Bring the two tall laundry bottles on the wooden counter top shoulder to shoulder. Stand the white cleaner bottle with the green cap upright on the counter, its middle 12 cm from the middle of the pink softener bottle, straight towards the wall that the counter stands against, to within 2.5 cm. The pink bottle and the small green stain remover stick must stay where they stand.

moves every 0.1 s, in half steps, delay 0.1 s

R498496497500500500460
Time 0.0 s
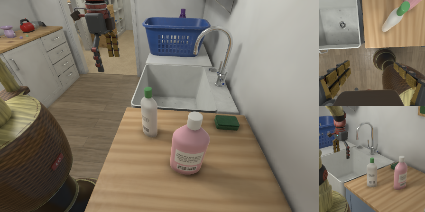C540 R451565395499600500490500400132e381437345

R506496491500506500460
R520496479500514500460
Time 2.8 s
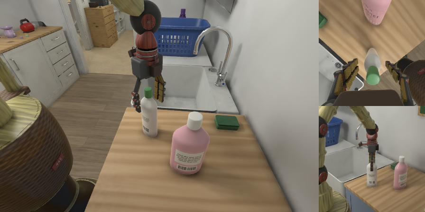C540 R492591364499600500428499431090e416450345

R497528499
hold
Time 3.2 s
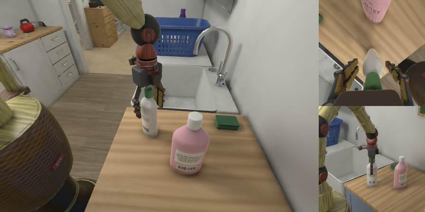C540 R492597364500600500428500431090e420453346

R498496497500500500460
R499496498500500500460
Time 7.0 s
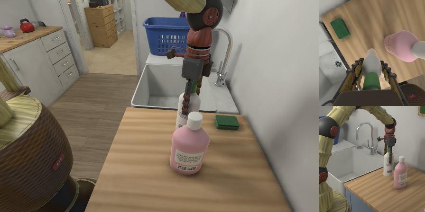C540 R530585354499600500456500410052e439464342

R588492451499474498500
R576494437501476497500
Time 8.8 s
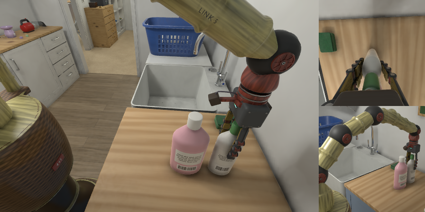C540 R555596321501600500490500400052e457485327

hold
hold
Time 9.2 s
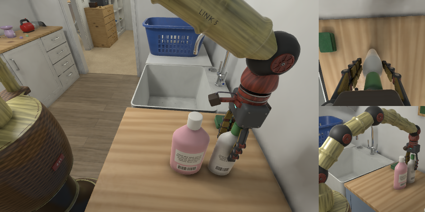C540 R555597321501600500490500400072e457485327

hold
R498496497500500500540
R498482497500500500540
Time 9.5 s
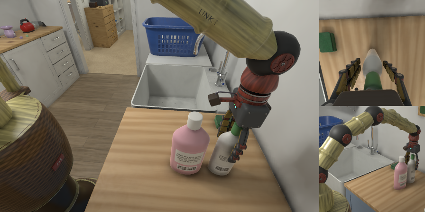C540 R555596321501600500490500400076e457485327

R496464498500500500540
R497438499500500500540
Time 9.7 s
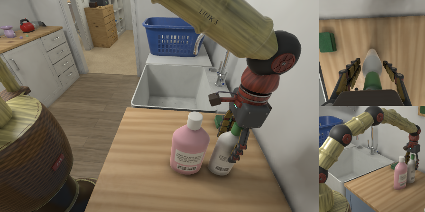C540 R555596321501600500490500400076e457485327

R497418499500500500540
R499402498500500500540
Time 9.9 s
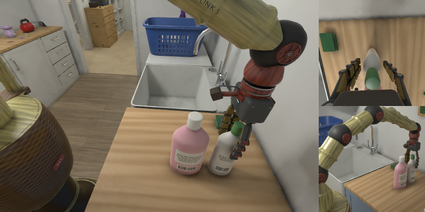C540 R555590321501600500490500400076e456482327

R496400498501500502540
R493398497501500502540
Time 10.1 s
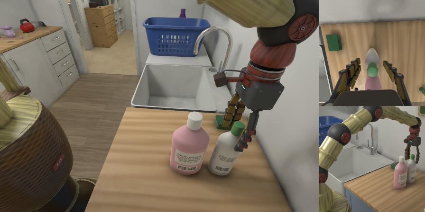C540 R555578321501600500491500400079e453477327

R486398497500500500538
R471406500
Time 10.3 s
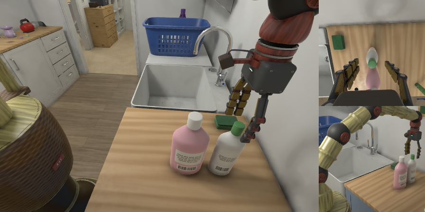C540 R555570321501600500491500400090e451475327

R458416502
R455438501
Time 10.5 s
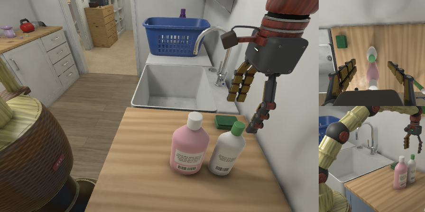C540 R552560321501600500491500400107e447470327

R464456500
R478478500
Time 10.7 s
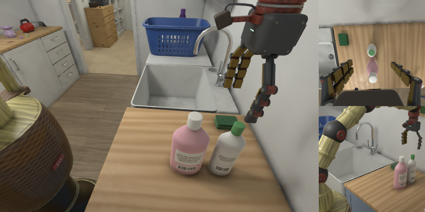C540 R548553322502600500491500400120e443464328

hold
R497498499
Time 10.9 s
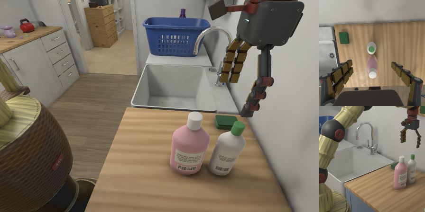C540 R545550322501600500491500400120e441462328

hold
hold
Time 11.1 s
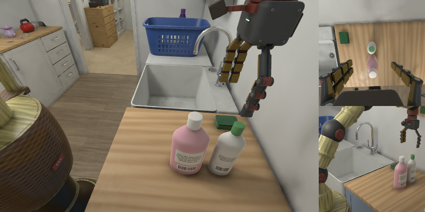C540 R545551322501600500491500400120e441463328

hold
R493496497
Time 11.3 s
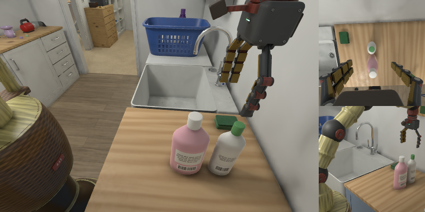C540 R545550322501600500491500400120e441462328

R493496497
R495496496
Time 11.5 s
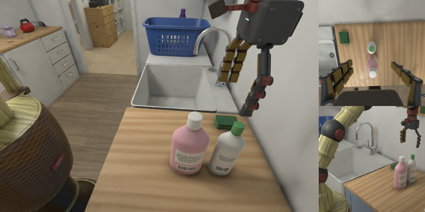C540 R545550322501600500491500400120e440462328

hold
hold
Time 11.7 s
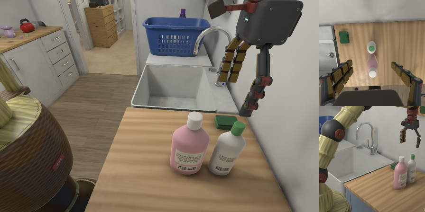C540 R545550322501600500491500400120e440462328

hold
hold
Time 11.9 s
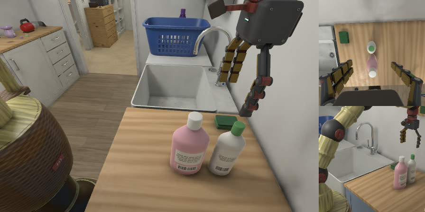C540 R545550322501600500491500400120e440462328

hold
hold
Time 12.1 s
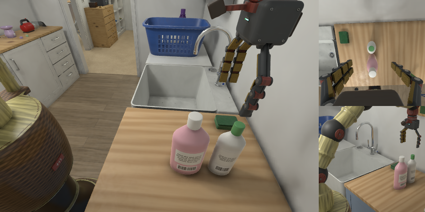C540 R545550322501600500491500400120e440462328

hold
hold
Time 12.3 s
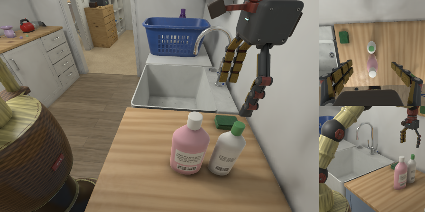C540 R545550322501600500491500400120e440462328

done
